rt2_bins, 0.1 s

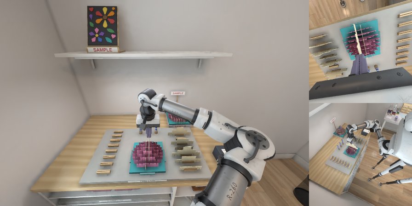R 659 12 202, 1 0 -100, 0 100 0, 0. Base. Camera 261 -3 620, 87 -3 -49, -4 -100 0

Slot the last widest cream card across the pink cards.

0 128 128 126 128 128 128 254 128 128 128
